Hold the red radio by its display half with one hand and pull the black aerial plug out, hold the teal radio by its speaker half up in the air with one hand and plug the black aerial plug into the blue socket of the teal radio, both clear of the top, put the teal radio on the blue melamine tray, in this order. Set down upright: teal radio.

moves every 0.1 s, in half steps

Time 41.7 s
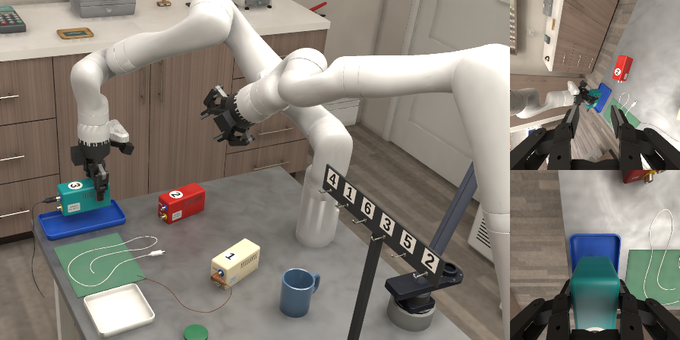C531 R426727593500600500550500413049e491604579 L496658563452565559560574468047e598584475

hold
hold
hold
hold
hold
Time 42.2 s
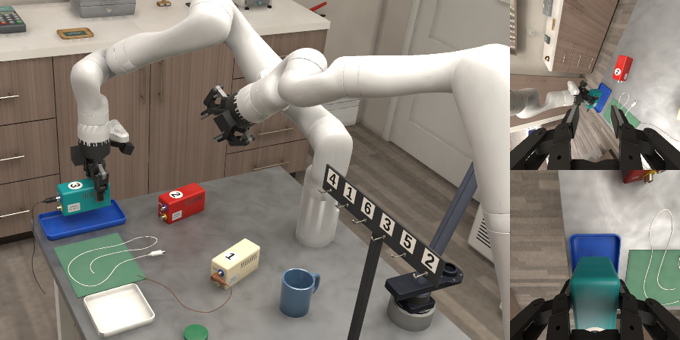C531 R426727593500600500550500413049e491604579 L496658563452565559560574468047e598584475

hold
hold
hold
hold
hold
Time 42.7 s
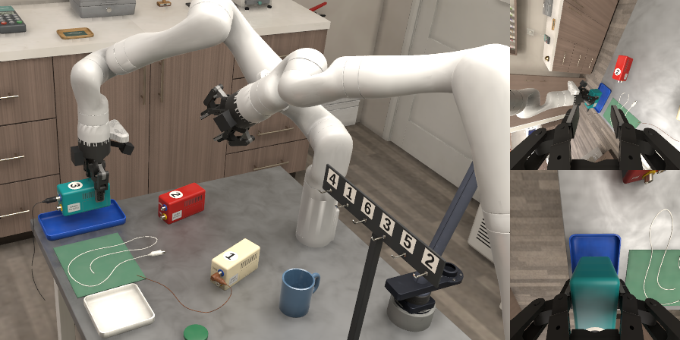C531 R426727593500600500550500413049e491604579 L496658563452565559560574468047e598584475

hold
hold
hold
hold
hold
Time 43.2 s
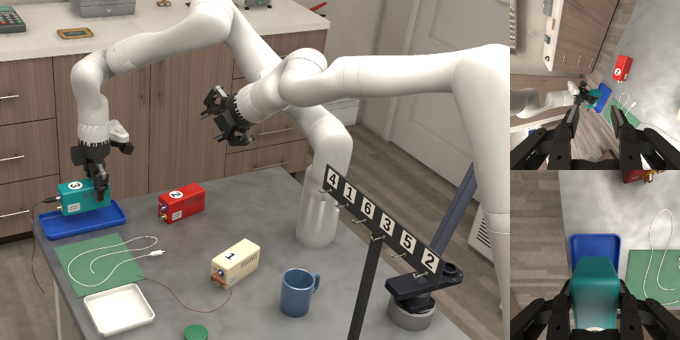C531 R426727593500600500550500413049e491604579 L496658563452565559560574468047e598584475

hold
hold
hold
hold
hold
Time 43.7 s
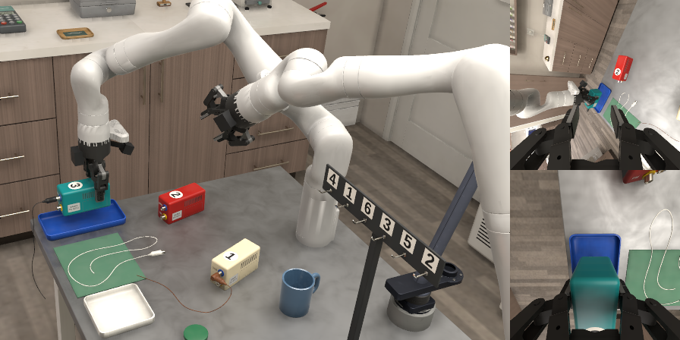C531 R426727593500600500550500413049e491604579 L496658563452565559560574468047e598584475

hold
hold
R500506500
R500514500
R502530500
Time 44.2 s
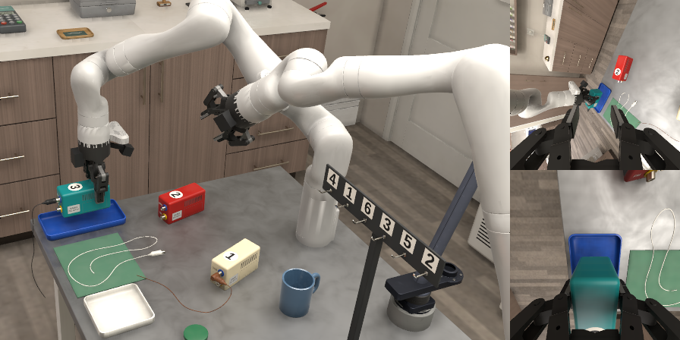C531 R426729593500600500550500413049e490605579 L496658563452565559560574468047e598584475

R500536500
R500536500
R500526500
R498514500
R500510500500500500536
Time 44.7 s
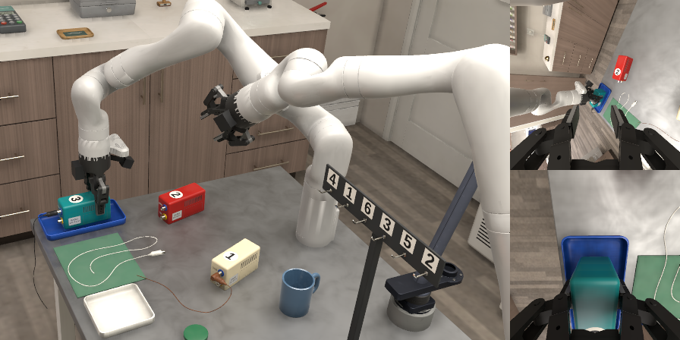C531 R426737593500600500550500413049e487608579 L496658563452565559560574468047e598583475

hold
hold
hold
hold
hold
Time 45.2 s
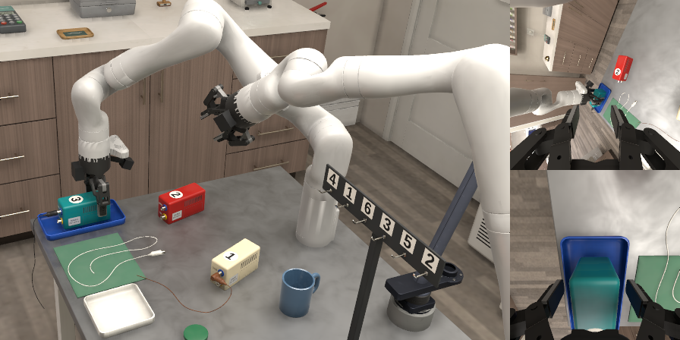C531 R426737593500600500550500413085e486609579 L496658563452565559560574468047e598584475

hold
hold
hold
hold
hold
R500488500
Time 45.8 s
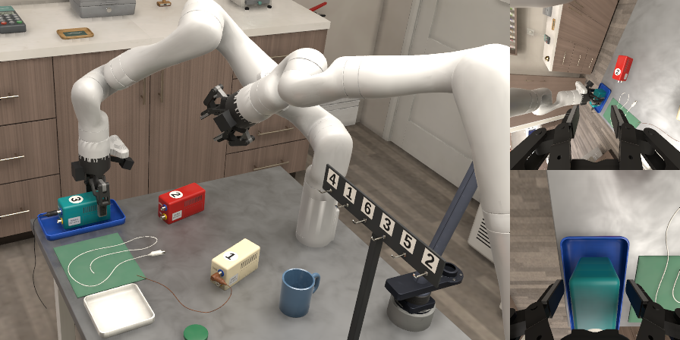C531 R426737593500600500550500413085e486609579 L496658563452565559560574468047e598584475

R500474500
R498450500
R502432500
R498412500
R500404500
